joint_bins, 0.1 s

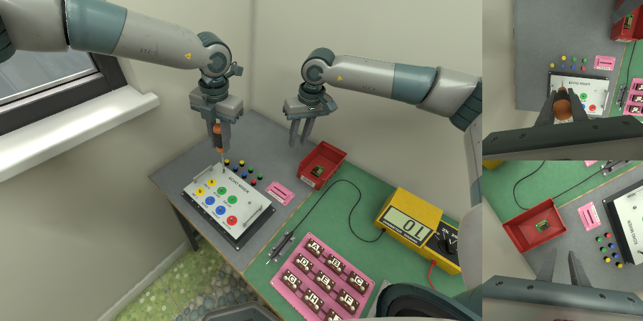R joints 84 51 -87 103 -94 89 -128, 605 -312 123, 0 0 -100, 1 100 0, 30. L joints 111 6 -116 92 -68 67 36, 584 -51 182, 0 -1 -100, -66 -76 0, 29. Torso joints 707. Base. Head -12 49. Camera 133 -18 629, 64 -13 -76, -21 -98 0

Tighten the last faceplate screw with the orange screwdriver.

128 128 128 128 128 128 128 59 132 125 122 127 134 123 169 0 128 128 128 128 128 128
